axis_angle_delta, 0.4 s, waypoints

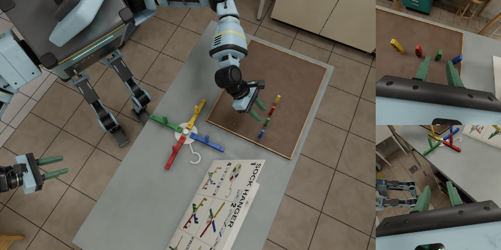R 458 -314 171, 11 81 -58, 99 -13 0, 37. L 707 360 81, 66 29 -69, 41 -91 2, 37. Base. Camera 919 -109 1058, -33 21 -92, 61 79 -4

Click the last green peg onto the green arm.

left position: 3.1 1.4 -3.7; rotation: 0.07 0.19 -0.98 0.4
